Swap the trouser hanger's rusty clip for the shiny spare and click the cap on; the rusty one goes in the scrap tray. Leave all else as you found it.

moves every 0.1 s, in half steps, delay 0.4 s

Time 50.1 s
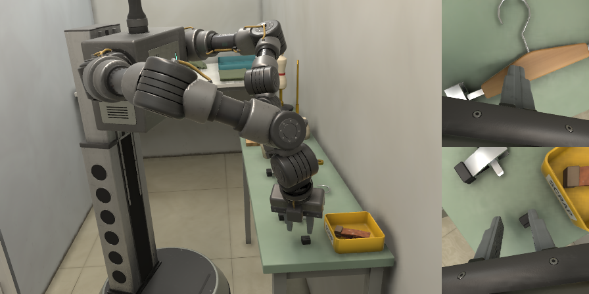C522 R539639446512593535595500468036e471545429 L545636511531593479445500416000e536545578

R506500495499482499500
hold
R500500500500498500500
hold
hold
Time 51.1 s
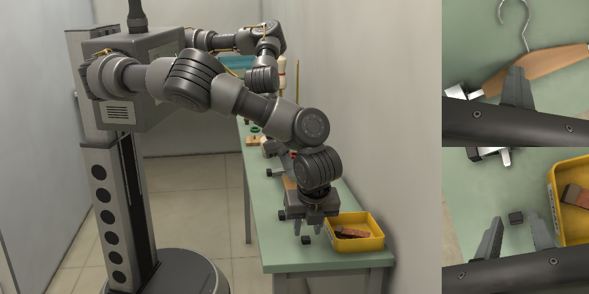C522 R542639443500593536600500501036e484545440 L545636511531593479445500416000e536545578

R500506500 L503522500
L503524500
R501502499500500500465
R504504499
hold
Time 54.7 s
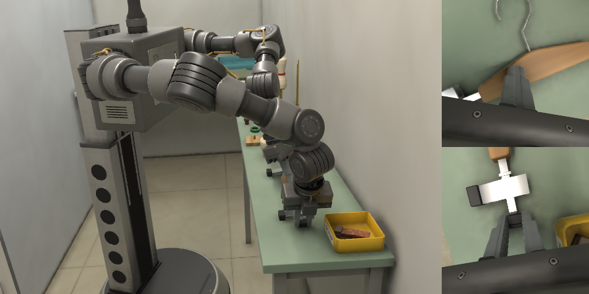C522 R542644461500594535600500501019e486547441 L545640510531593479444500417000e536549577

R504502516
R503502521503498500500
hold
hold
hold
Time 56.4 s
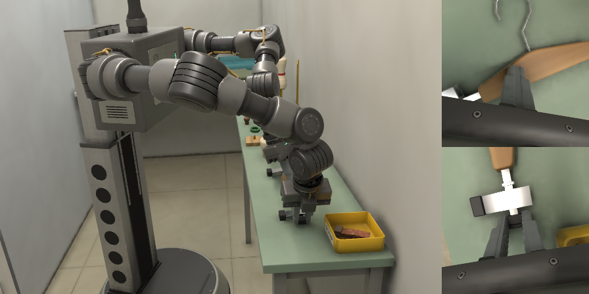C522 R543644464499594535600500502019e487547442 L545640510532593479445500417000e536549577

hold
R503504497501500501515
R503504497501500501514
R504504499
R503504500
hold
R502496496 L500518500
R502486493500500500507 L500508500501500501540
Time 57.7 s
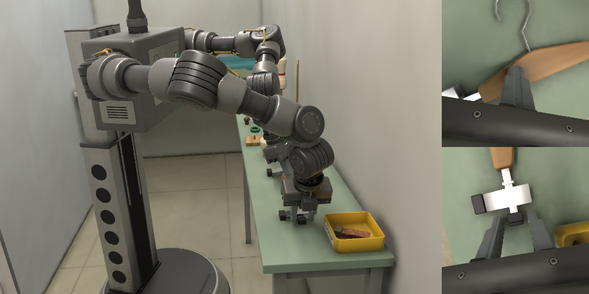C522 R543642463499594535600500502033e486546441 L545640510531593480445501417000e536549577

R460448515 L473448541
R473462512 L480464529
R481478506 L488478519
R490488504 L494490511
L498496504
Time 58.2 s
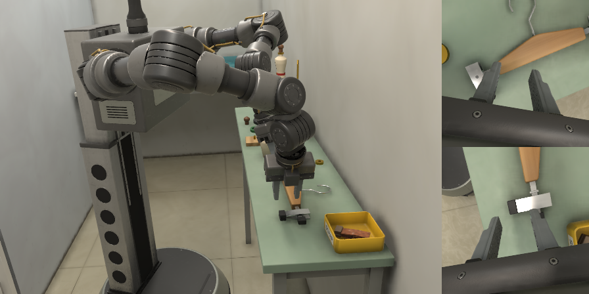C522 R532626467500594535600500502040e476535434 L539625519531593479444500417040e538538583

hold
hold
hold
hold
R497500503
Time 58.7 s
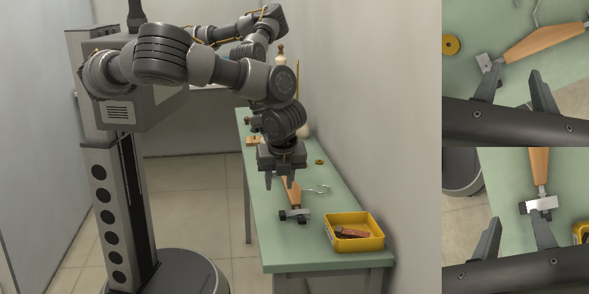C522 R529621468499594535600500502040e471531432 L536621522531593480445500417040e539533586

R497498503
hold
hold
hold
hold
hold
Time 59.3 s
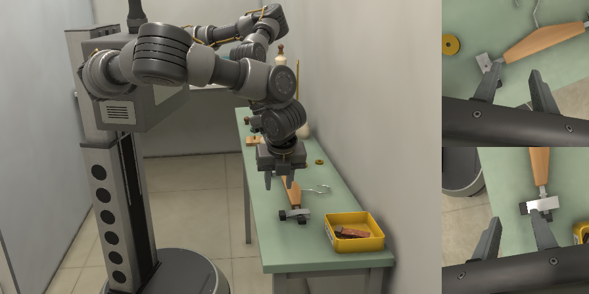C522 R529621468499594535600500502040e471531432 L536621522531593480445501417040e539533586

hold
hold
hold
hold
hold
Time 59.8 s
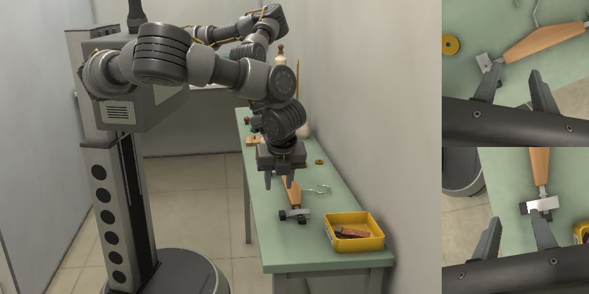C522 R529621468499594535600500502040e471531432 L536621522531593480445501417040e539533586

hold
hold
hold
hold
hold
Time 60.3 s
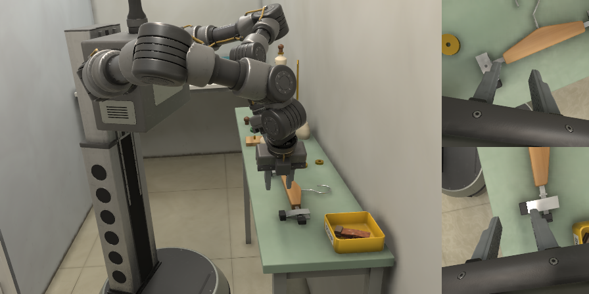C522 R529621468499594535600500502040e471531432 L536621522531593480445501417040e539533586

done
